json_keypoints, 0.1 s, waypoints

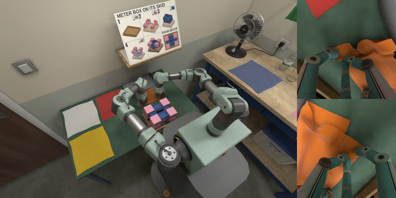R 553 -69 16, 3 0 -100, -100 8 -3, 14, tips 0 -5 147, 27 14 147, -7 5 148. L 559 81 16, -1 0 -100, 100 -4 -1, 11, tips 0 3 147, 24 -13 147, -6 -7 147. Base. Camera -51 368 993, 51 -29 -81, -50 -87 0
{"right": {"points": [548.9, -68.8, 136.4, 569.6, -70.4, 17.0, 536.2, -67.8, 15.9], "thumb": [0.0, -5.2, 147.2], "index": [27.3, 13.6, 146.8], "middle": [-6.8, 5.3, 147.6]}, "left": {"points": [560.0, 80.7, 136.1, 574.8, 80.4, 16.1, 543.8, 81.5, 16.2], "thumb": [0.0, 3.4, 146.7], "index": [24.3, -13.4, 147.1], "middle": [-6.3, -6.9, 147.3]}, "base": [0.0, 0.0, 0.000]}

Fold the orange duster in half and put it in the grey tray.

{"right": {"points": [549.0, -68.7, 133.4, 563.0, -69.6, 13.8, 543.1, -68.0, 13.1], "thumb": [0.0, -0.6, 146.8], "index": [25.1, 14.5, 146.8], "middle": [-0.4, 0.3, 146.7]}, "left": {"points": [560.0, 81.4, 133.6, 570.6, 81.3, 13.6, 549.5, 82.1, 13.6], "thumb": [0.0, -11.7, 137.3], "index": [2.4, -1.0, 136.1], "middle": [12.6, 7.5, 132.5]}, "base": [0.0, 0.4, 0.000]}
